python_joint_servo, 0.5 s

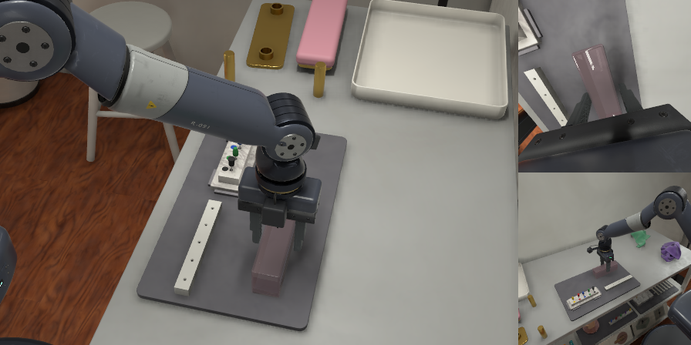R joints -30 56 64 1 60 117, 544 281 54, -1 0 -100, 100 4 -1, 53. Torso joints 454. Camera 691 -339 833, -19 68 -71, 96 27 0
arm.servo_j([-0.522, 0.984, 1.125, 0.010, 1.040, 2.045])
arm.gripper.move(0.053)
torso.move(0.454)

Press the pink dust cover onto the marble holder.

arm.servo_j([-0.523, 0.988, 1.127, 0.010, 1.034, 2.046])
arm.gripper.move(0.034)
